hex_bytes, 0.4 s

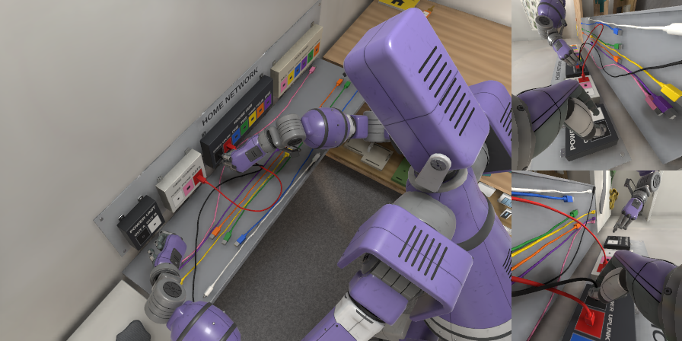R -116 962 703, -66 59 46, -57 0 -82, 0, tips 19 40 124, 18 52 126, 7 45 62, -10 43 56. L -285 958 432, -69 53 49, -57 0 -82, 11, tips 15 -28 124, 15 -66 126, 7 -44 75, -10 -40 66. Base. Camera 1077, -3 82 57, 100 3 0

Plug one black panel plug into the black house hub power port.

84B8257C27E68277F4FFF7F87D180C7F08308128007FF81A8007F28198018037F3800800800E5B7F57F480080681B7F3800800800800800800800800800
